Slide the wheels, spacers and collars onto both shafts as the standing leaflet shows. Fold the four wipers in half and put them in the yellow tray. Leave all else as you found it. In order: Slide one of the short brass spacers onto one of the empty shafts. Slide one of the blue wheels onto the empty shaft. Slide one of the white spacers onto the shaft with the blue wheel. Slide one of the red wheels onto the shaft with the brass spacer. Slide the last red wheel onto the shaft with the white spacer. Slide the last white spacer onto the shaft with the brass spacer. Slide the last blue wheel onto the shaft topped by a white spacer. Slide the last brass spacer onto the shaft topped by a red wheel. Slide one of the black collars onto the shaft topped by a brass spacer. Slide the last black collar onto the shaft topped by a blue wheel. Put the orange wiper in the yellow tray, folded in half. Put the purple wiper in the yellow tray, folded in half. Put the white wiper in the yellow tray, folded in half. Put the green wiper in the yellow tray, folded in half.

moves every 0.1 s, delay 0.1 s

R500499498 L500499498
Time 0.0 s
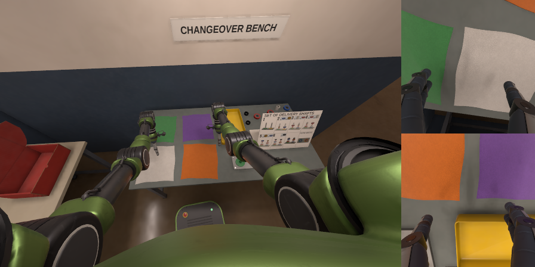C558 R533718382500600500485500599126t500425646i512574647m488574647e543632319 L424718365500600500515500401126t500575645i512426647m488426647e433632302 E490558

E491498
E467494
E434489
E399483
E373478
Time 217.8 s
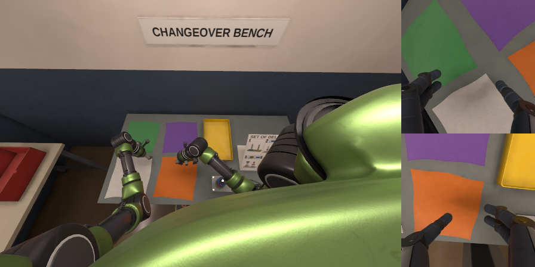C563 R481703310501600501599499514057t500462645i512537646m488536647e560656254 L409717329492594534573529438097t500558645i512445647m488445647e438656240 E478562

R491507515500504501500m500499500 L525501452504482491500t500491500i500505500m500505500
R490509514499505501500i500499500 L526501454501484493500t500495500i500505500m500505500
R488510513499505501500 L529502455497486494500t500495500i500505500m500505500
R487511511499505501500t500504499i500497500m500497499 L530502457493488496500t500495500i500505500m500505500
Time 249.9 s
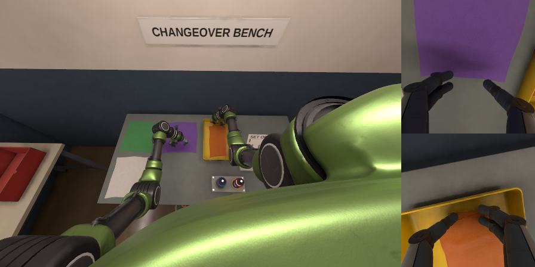C563 R538733396512598518598491484035t500473646i512526647m488526647e547651300 L464720345500600500600500499054t500536646i512465647m488466646e444652260 E478562

R499504499
R499506499
R499506499
R500504499
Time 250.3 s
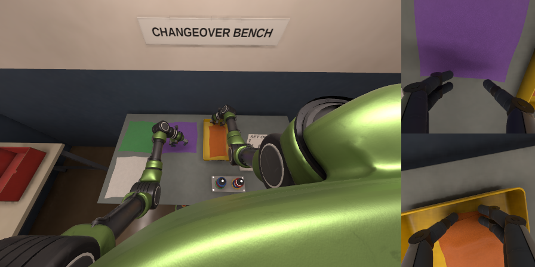C563 R537735396513598517598490484035t500473646i512526647m488526647e547651301 L464720345500600500600500499054t500536646i512465647m488466646e444652260 E478562

R500503499
hold
R500502498
hold
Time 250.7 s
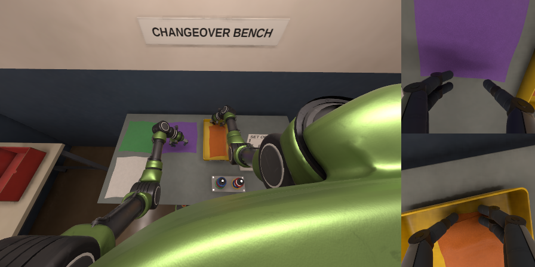C563 R537736396513598518598490484034t500474645i512526647m488526647e547650302 L464720345500600500600500499054t500536646i512465647m488466646e444652260 E478562

Rt500499500
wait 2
R501501498501500502500
R501500498501500504500
R501500498501500504500t500498501
R501500498501500503500
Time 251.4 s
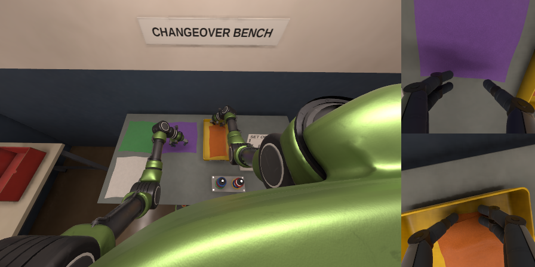C563 R538736396510598519598493484035t500474645i512526647m488525646e548651301 L464720345500600500600500499054t500536646i512465647m488466646e444652260 E478562

Rt500499500
R500500498
hold
Rt500501500m500501501
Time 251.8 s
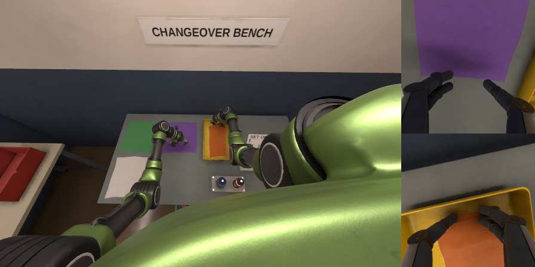C563 R538736396508598519599495484035t500473645i512526647m488525646e548651301 L464720345500600500600500499054t500536646i512465647m488466646e444652260 E478562

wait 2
R499500498500498500500t500498500i500502500m500503501
R497500498500496500500t500496500i500504500m500506501
R497500498500495500500
R496500498500495500500t500497500i500503500m500507501
R497500498500496501500t500497500i500503500m500508500
